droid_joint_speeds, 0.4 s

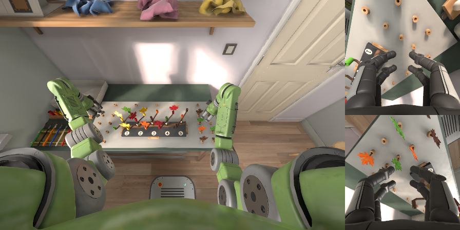R joints 10 -3 42 82 127 154 -34, 515 -223 983, 12 17 -98, -82 58 0, 33, tips 19 -24 146, 18 25 147, -18 25 146, -18 -25 146. L joints 38 30 33 43 143 133 -48, 549 496 984, 12 -17 -98, 81 59 0, 27, tips 19 21 147, 18 -22 147, -18 -21 147, -18 21 147. Torso joints 791. Base. Head 0 57. Camera 104 1 1625, 54 0 -84, 0 -100 0

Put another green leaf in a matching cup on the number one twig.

[0.02, 0.20, -0.21, -0.21, 0.31, -0.25, -0.34, 1.00, 0.000, 0.017, -0.005, 0.000, -0.025, -0.008, 0.000, -0.024, -0.008, 0.000, 0.025, -0.008, 0.00, 0.00, 0.00, 0.00, 0.00, 0.00, 0.00, 0.78, 0.000, 0.000, 0.000, 0.000, 0.000, 0.000, 0.000, 0.000, 0.000, 0.000, 0.000, 0.000, 0.000, 0.000, 0.000, 0.000, 0.00, 0.00]
